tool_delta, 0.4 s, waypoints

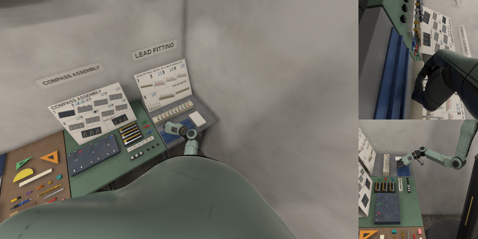R -66 817 498, -12 64 76, -98 -19 0, 0, tips 23 48 129, 26 61 130, 8 54 76, -13 51 68. Base. Head 14 56. Camera 1651, 0 83 56, 100 0 0

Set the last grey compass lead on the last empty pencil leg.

R497503498500499500500t501503499i501496498m500499503r500499502 B500500500
